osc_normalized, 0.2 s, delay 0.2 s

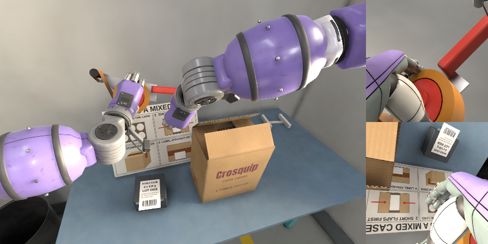R 565 -132 393, 94 -19 -29, -17 47 -87, 75, tips 15 2 124, 21 92 126, 4 92 125, -13 93 121. L 633 1 414, 88 -1 -48, -43 43 -80, 96, tips 17 17 121, 22 -100 125, 4 -103 126, -12 -99 122. Base. Head -15 38. Camera 137 -23 681, 76 -20 -62, -26 -97 0

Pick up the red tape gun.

[0.029, 0.011, 0.062, -0.164, -0.119, 0.095, -0.55, 0.000, 0.000, 0.000, 0.000, 0.000, 0.000, 0.000, 0.000, 0.000, 0.000, 0.000, 0.000, 0.004, -0.007, 0.000, -0.005, -0.003, 0.002, -0.83, 0.000, 0.000, 0.000, 0.000, 0.000, 0.000, 0.000, 0.000, 0.000, 0.000, 0.000, 0.000, 0.000, 0.000, 0.000, 0.000, 0.000]
